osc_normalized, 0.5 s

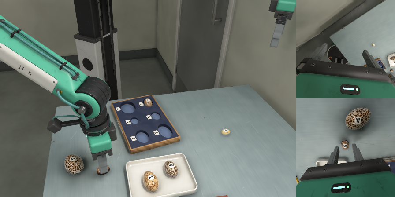R 347 -565 890, -1 1 -100, -78 63 1, 40. L 651 -14 1108, 0 0 -100, 0 -100 0, 110. Camera 682 -893 1412, -41 71 -58, 87 50 0

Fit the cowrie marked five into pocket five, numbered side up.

[-0.001, -0.004, -0.128, 0.000, 0.000, 0.000, 0.26, 0.000, 0.000, 0.000, 0.000, 0.000, 0.000, -1.00]
